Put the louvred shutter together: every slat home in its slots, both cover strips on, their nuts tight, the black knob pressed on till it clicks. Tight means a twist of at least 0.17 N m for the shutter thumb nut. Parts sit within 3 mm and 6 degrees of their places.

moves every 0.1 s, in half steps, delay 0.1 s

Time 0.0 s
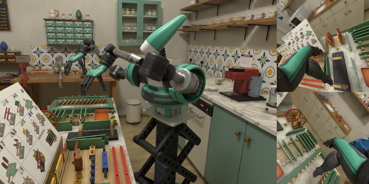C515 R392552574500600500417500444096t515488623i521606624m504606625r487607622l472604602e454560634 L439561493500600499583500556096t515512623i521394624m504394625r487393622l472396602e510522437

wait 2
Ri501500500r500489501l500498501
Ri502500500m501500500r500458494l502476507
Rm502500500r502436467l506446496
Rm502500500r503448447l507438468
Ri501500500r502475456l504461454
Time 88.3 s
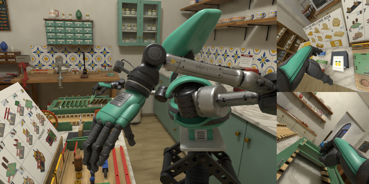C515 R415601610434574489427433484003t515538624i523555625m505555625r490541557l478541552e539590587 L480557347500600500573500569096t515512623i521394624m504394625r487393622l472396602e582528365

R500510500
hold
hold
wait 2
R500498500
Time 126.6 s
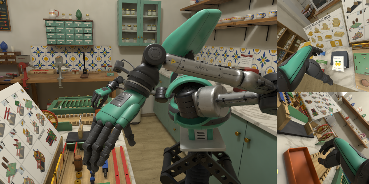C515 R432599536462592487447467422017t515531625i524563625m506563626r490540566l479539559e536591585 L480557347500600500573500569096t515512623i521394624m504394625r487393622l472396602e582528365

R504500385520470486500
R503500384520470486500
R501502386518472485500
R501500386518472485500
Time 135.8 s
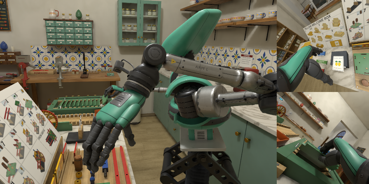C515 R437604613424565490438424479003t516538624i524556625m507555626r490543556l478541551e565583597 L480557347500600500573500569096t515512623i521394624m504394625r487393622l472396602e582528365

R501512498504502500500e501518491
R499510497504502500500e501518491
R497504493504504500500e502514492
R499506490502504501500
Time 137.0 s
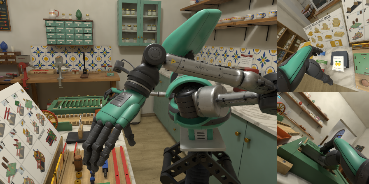C515 R436609612425565491437425482003t516538625i524556625m507555625r490543556l478541551e564592592 L480557347500600500573500569096t515512623i521394624m504394625r487393622l472396602e582528365

R491510504496496502500
R493510500500498493500
R491506499503500483500
R496502500502500485500
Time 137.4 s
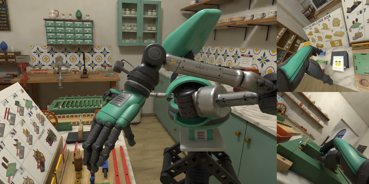C515 R434611612427567488435426482003t516538625i524556625m507555625r490543556l478541551e560593591 L480557347500600500573500569096t515512623i521394624m504394625r487393622l472396602e582528365

hold
hold
hold
Rt500507498i499497499m499497499
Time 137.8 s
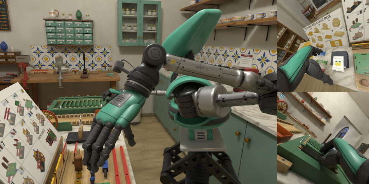C515 R434611612430570488432429481003t516538625i524556625m507555625r490543556l478541551e560589593 L480557347500600500573500569096t515512623i521394624m504394625r487393622l472396602e582528365

R502498501t500501500i500500501m500499500
Rt500499500i500501500m500501500
R503494502t500499500i500502500m500502500
R514486504t500498499i500502499m500502499
R523474505t500498500i500503500m500503500
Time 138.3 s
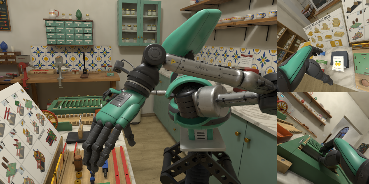C515 R434611612430570488432429481006t516536625i524557626m506556626r490543556l478541551e560589594 L480557347500600500573500569096t515512623i521394624m504394625r487393622l472396602e582528365

R526462504t500496500i500504500m500505500r500500503l500500502
R521452501i500503500r500499504l500499503
R512446500t499498500r500498507l501498506
R504450500
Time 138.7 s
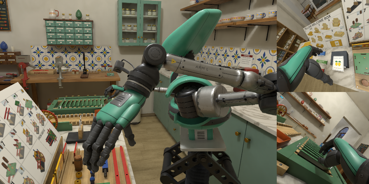C515 R438604613430570489432429481014t516532625i524561626m506561625r490542558l478541553e565585596 L480557347500600500573500569096t515512623i521394624m504394625r487393622l472396602e582528365

R500468500r500500504l500500503
R500486500r500500502l500500502
Rr500500502l500500502
hold
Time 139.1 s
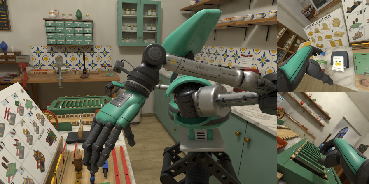C515 R439597613430570489432429481015t515532625i524561625m506562625r490541565l478540558e567581598 L480557347500600500573500569096t515512623i521394624m504394625r487393622l472396602e582528365

Rr500500502
Rl500500501 B502498504
B507491515
B516482532
B525473548
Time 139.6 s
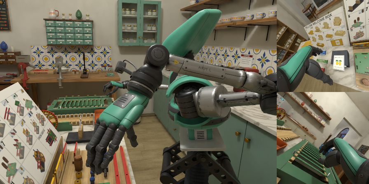C515 R434596611430570487433429479015t515532625i524561625m506562625r490541566l478539560e564581599 L483558346500600500571500570096t515512623i521394624m504394625r487393622l472396602e583528366

B532466561
B536462570
B538460574
B537461573
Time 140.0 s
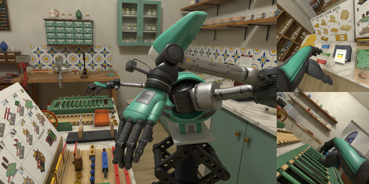C515 R402597603433570475437429468015t515532625i524561625m506562625r490541566l478539560e535581612 L495557351500600500558500582096t515512623i521394624m504394625r487393622l472396602e590528385

B534464566
B528470556
B520477541
B511486524
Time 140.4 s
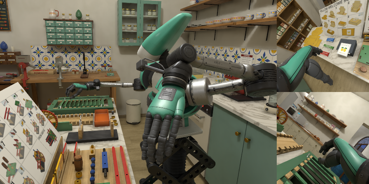C515 R371598588439570464443429458015t515532625i524561625m506562625r490541566l478540560e499581620 L506557356500600500543500590096t515512623i521394624m504394625r487393622l472396602e595528407

hold
hold
hold
hold
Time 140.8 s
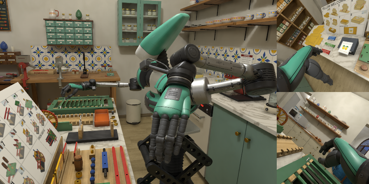C515 R368597585440570462445429456015t515532625i524561625m506562625r490541566l478540560e491581621 L509557356500600500540500592096t515512623i521394624m504394625r487393622l472396602e596528412

hold
hold
hold
hold
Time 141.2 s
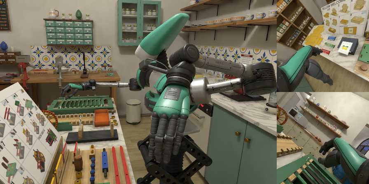C515 R367597586440570462445429456015t515532625i524561625m506562625r490541566l478540560e491581621 L508557357500600500540500591096t515512623i521394624m504394625r487393622l472396602e596528412

hold
hold
R501500479504492498500
R505500456509482496500
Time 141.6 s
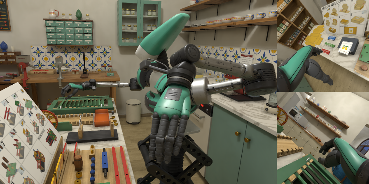C515 R368597585440570462445429456015t515532625i524561625m506562625r490541566l478540560e491581621 L509557357500600500540500591096t515512623i521394624m504394625r487393622l472396602e596528412

R509500435514474492500
R511502425517470492500
R511500417517466492500
R511502413519466493500
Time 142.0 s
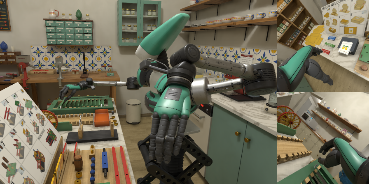C515 R370598572451577459451437440015t515532625i524561625m506562625r490541566l478540560e486579620 L509557357500600500540500591096t515512623i521394624m504394625r487393622l472396602e596528412

R511500413520466491500e449494472
R511502413520466491500e445494467
R511500413518464490500e442496457
R512502411518464490500
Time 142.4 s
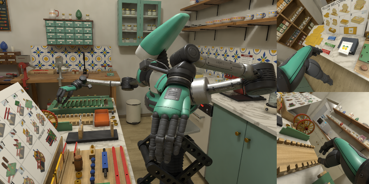C515 R372599554466585460464449422015t515532625i524561625m506562625r490541566l478540560e476578614 L509557357500600500540500591096t515512623i521394624m504394625r487393622l472396602e596528412

R510498410520464491500
R510502410520466491500
R510500410520466491500
R512502411518466490500
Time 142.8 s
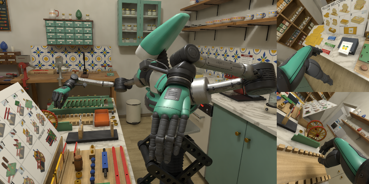C515 R375599536481592465482462409015t515532625i524561625m506562625r490541566l478539560e464578603 L509557357500600500540500591096t515512623i521394624m504394625r487393622l472396602e596528412

R510500410517466492500
R510502410519466493500
R510502415519468493500
R509502424516470493500
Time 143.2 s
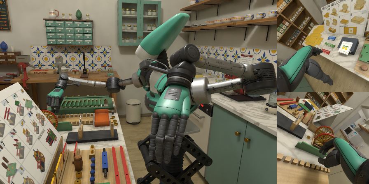C515 R377600519495596474503474403015t515532625i524561625m506562625r490541566l478540560e453575587 L509557357500600500540500591096t515512623i521394624m504394625r487393622l472396602e596528412

R509500435513474494500
R506500448510480495500
R504500470507488497500
R502500489
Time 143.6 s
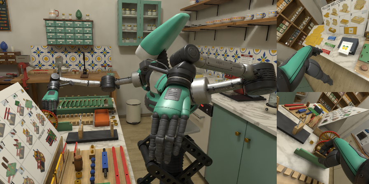C515 R379601507503598481517481403015t515532625i524561625m506562625r490541566l478540560e446569570 L509557357500600500540500591096t515512623i521394624m504394625r487393622l472396602e596528412

hold
hold
hold
R498518499
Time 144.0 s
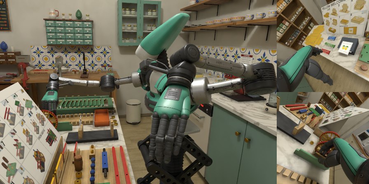C515 R380601506503598483519482403015t515532625i524561625m506562625r490541566l478540560e446568568 L509557357500600500540500591096t515512623i521394624m504394625r487393622l472396602e596528412

R499536497e502508501
R499546497
R499540502
R500532500
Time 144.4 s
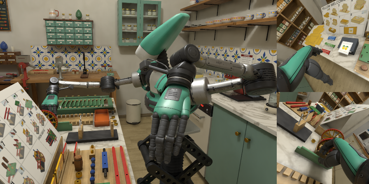C515 R379607506503598483519482403015t515532625i524561625m506562625r490541566l478540560e446569568 L509557357500600500540500591096t515512623i521394624m504394625r487393622l472396602e596528412

R500524500t500504500i500497500m500497500
R500514500t500507500i500495500m500495500
R500508500i500495500m500495500
Rt500506500i500494500m500494500
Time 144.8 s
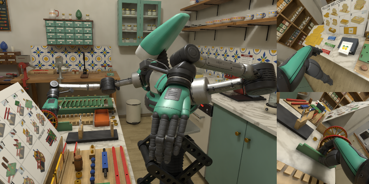C515 R379612506503598483519482403007t515536625i524558626m506558626r490541566l478540560e446571567 L509557357500600500540500591096t515512623i521394624m504394625r487393622l472396602e596528412

R500500500t500501500i500498500m500494500
Rt501506498i499498499m500498499r500500499
Rt501512496i498496498m499497497r500500497l501500498
Rt502517493i498495497m499496496
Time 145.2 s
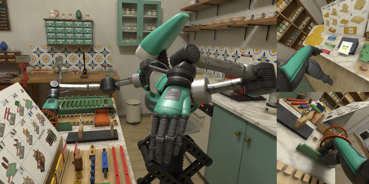C515 R379612506503598483519482403004t515537625i524556626m507556626r490541566l478539560e446571567 L509557357500600500540500591096t515512623i521394624m504394625r487393622l472396602e596528412

R500496500t501514495i499494498m499494497r500500497l501500497
R502476501t502514495i499493498m500493497r500500497
R502452501i499492498l501500498
R500436500r500500497l500500498
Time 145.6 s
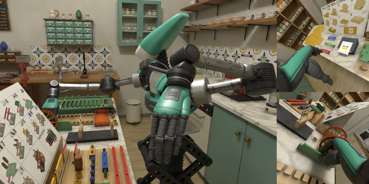C515 R379609506503598482519482403002t515539624i524557626m506557625r490541562l479540556e446571568 L509557357500600500540500591096t515512623i521394624m504394625r487393622l472396602e596528412

R500430500
R500418500t501514495r500500497l500500498
R502404501
R502392501r500501497l500501498
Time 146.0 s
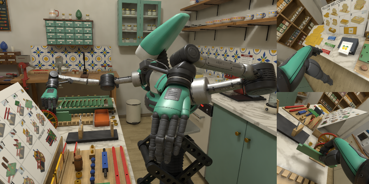C515 R379594506503598482519482403002t515539624i524556626m507556625r490540559l479540554e445566568 L509557357500600500540500591096t515512623i521394624m504394625r487393622l472396602e596528412

R502390501
R500400500e493440484
R501420498r499501499l500501498e497446486
R501454498e499468490
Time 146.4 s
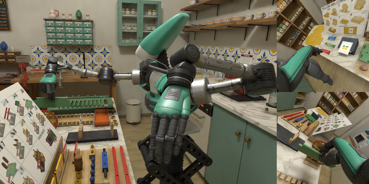C515 R379574506503598482519482403002t515539624i524556626m507556625r490541557l478541552e444555566 L509557357500600500540500591096t515512623i521394624m504394625r487393622l472396602e596528412

R500482500
Rr500501499
hold
hold
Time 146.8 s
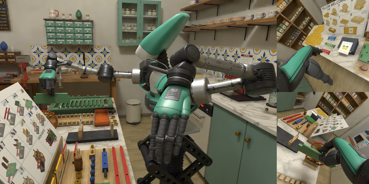C515 R379570506503598482519482403002t515539624i524556626m507556625r490543556l478541551e443551565 L509557357500600500540500591096t515512623i521394624m504394625r487393622l472396602e596528412

B500498498
B498492491
B495484482
R500500507500500500500 B493475471
B491467462
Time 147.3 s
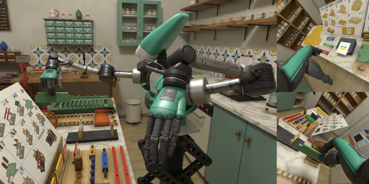C515 R379570511503598483516483403002t515539624i524556626m507556625r490543556l478541551e445551570 L505558359500600500543500590096t515512623i521394624m504394625r487393622l472396602e594528414

B488460453
B485455447
B484450441
B482446436
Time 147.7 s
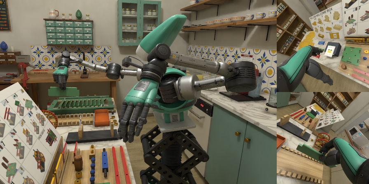C515 R382570542501598483506483402002t515539624i524556626m507556625r490543556l478541551e455551597 L491557378500600500552500586096t515512623i521394624m504394625r487393622l472396602e584528424

B481443433
B481442432
B482443433
B482446436
